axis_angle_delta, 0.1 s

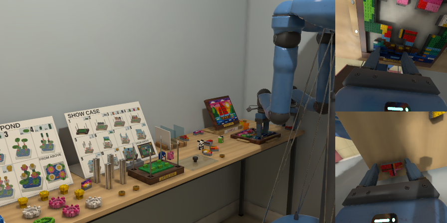R 343 -370 28, -1 1 -100, 100 -9 -1, 72. L 335 -41 43, -1 0 -100, 1 -100 0, 59. Base. Camera -747 1731 603, 71 -67 -21, -69 -73 0

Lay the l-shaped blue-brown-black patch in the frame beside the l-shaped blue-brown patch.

right position: 0.0 0.0 -0.3
left position: 0.0 0.0 -0.3; rotation: -0.10 -0.09 -0.99 0.4; gripper: 5.1
base: 0.0 0.0 0.0
